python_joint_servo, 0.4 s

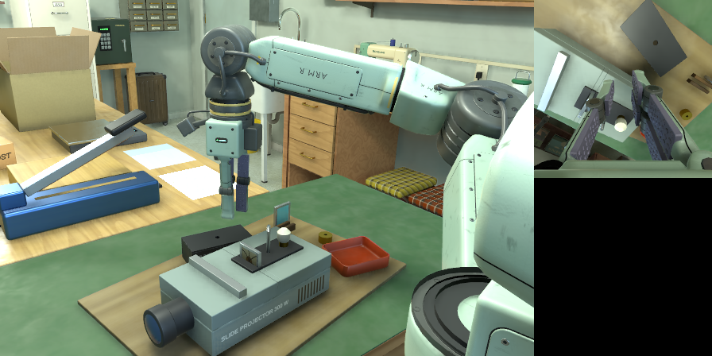R joints 73 115 -77 94 -63 100 -1, 682 -174 147, 0 0 -100, 45 -89 0, 22. Torso joints 585. Base. Camera 173 327 471, 61 -71 -36, -75 -66 2
arm.servo_j([1.281, 2.014, -1.344, 1.635, -1.104, 1.745, -0.019])
arm.gripper.move(0.022)
torso.move(0.585)
base.move(0.000, 0.000, 0.000)

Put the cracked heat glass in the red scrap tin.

arm.servo_j([1.360, 2.025, -1.251, 1.759, -1.052, 1.771, 0.364])
torso.move(0.583)
